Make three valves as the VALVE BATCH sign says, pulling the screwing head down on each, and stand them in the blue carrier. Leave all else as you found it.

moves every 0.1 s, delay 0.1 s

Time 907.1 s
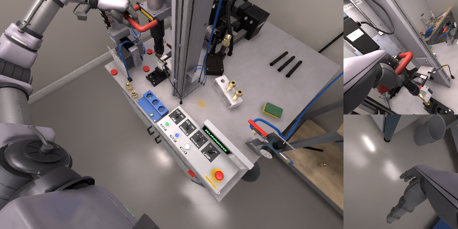C568 R551762145472572436551568553096t515488623i526606624m505606625r484606622l460602603e511644144 L458598391538592510408539489000t517451621i522440623m505462619r488454560l472461552e379582317 E540568

L499520498
L499521498
hold
hold
L499521498
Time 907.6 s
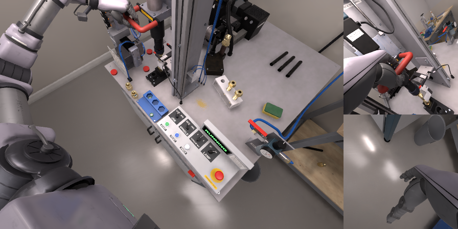C568 R551762145472572436551568553096t515488623i526606624m505606625r484606622l460602603e511644144 L458599391538592510408538489000t517451621i522440623m505462619r488454560l472461552e379582317 E540568

hold
L499521498
L499521498
L499521498
L499521498
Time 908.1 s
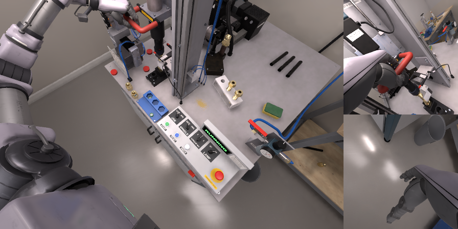C568 R551762145472572436551568553096t515488623i526606624m505606625r484606622l460602603e511644144 L458600391538592510408538489000t517451621i522440623m505463619r488454560l472461552e379582317 E540568

L499521498
L499521498
L499521498
L499521498
L499521498
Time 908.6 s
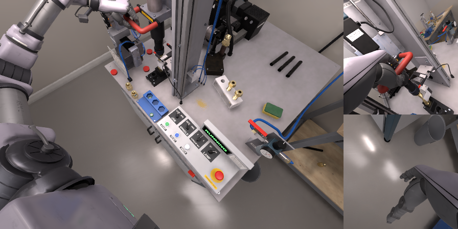C568 R551762145472572436551568553096t515488623i526606624m505606625r484606622l460602603e511644144 L458600391538592510408538489000t517451621i522440623m505463619r488454559l472461552e379582317 E540568

L499521498
L499521498
L499521498
L499521498m500505496l500499499
L499521498
